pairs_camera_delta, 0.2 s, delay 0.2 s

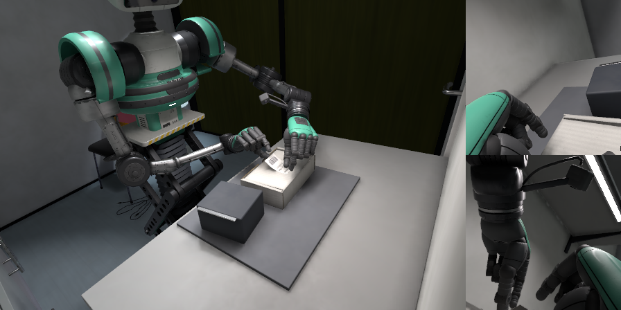R 98 -8 756, 52 58 -62, 1 -73 -68, 4, tips 15 33 124, 15 61 125, 7 44 74, -10 40 66, -21 39 60. L 150 25 703, -19 98 9, -7 -10 99, 24, tips 14 -19 125, 15 -71 125, 7 -44 74, -10 -40 66, -22 -39 60. Base. Camera 1321, -11 -87 -47

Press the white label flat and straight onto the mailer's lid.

R: position x=-52 y=-9 z=+5 grip=-1 thumb thumb_x=+0 thumb_y=-1 thumb_z=+0 index index_x=+0 index_y=+0 index_z=+0 middle middle_x=+0 middle_y=+0 middle_z=+0 ring ring_x=+0 ring_y=+0 ring_z=+0 little little_x=+0 little_y=+0 little_z=+0 | L: position x=-18 y=+1 z=+17 rotation rx=-0.1 ry=+0.0 rz=+0.0 grip=-3 thumb thumb_x=+2 thumb_y=-3 thumb_z=-1 index index_x=+0 index_y=+0 index_z=+0 middle middle_x=+0 middle_y=+0 middle_z=+0 ring ring_x=+0 ring_y=+0 ring_z=+0 little little_x=+0 little_y=+0 little_z=+0 | base forward=+0 left=+0 turn_left=+0.0
